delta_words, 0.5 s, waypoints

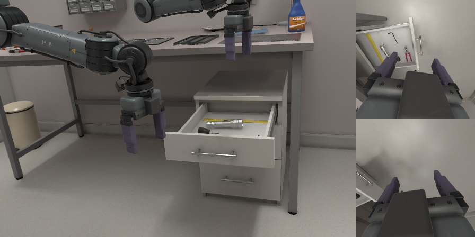R -110 328 766, 0 100 0, -62 0 -78, 94. L 180 188 1078, 0 100 0, -62 0 -78, 94. Base. Camera 572, -3 34 94, 100 9 0

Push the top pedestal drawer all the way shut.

R right 1 away 2 L away 2 B506463476
